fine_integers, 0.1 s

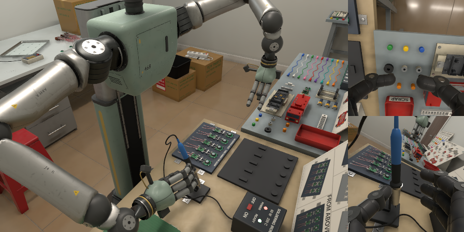R 405 -252 123, 10 99 -12, 83 -2 56, 42, tips 0 -30 145, 23 29 147, 0 29 147, -23 29 146. L 465 285 135, 1 0 -100, 3 100 0, 27, tips 0 23 129, 23 -101 131, 0 -22 131, -23 -101 131. Base. Camera 698 -694 711, -48 67 -57, 83 56 -4
40495,-25160,12276,-10259,-17252,-16114,4178,0,-3043,14504,2303,2899,14653,0,2905,14662,-2303,2918,14649,46495,28536,13544,398,31346,-41,2736,0,2347,12903,2303,-10066,13097,0,-2159,13061,-2303,-10068,13093,0,0,0

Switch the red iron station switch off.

42373,-24780,12360,-9692,-19126,-15075,4236,0,-3094,14454,2303,2851,14652,0,2859,14661,-2303,2872,14648,46509,28520,13557,396,31342,-51,2737,0,2335,12908,2303,-10266,12936,0,-2248,13023,-2303,-10360,12802,5,0,-2
